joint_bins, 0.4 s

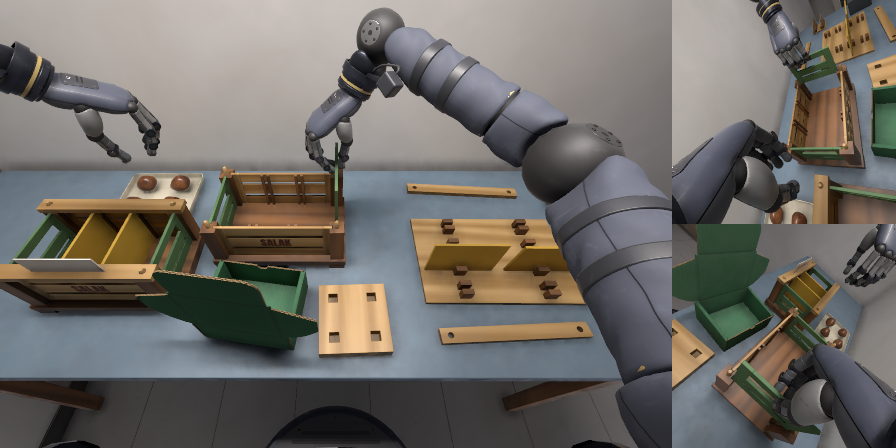R joints 84 12 -73 60 103 -88 -52, 574 1 225, -6 -15 -99, -20 97 -14, 2, tips 13 36 125, 21 56 124, 4 52 122, -12 65 122, -27 67 110. L joints 72 66 -52 90 103 -81 -34, 540 341 285, 0 0 -100, -54 84 0, 24, tips 15 -27 124, 21 -67 126, 4 -66 125, -12 -67 122, -27 -69 109. Torso joints 682. Base. Head 0 52. Camera 126 0 607, 62 0 -78, 0 -100 0

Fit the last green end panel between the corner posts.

109 129 125 129 117 142 119 0 128 128 128 128 128 128 128 128 128 128 128 128 128 128 128 128 128 128 128 128 128 128 64 128 128 128 128 128 128 128 128 128 128 128 128 128 128 128 128 128 128 128 128 128
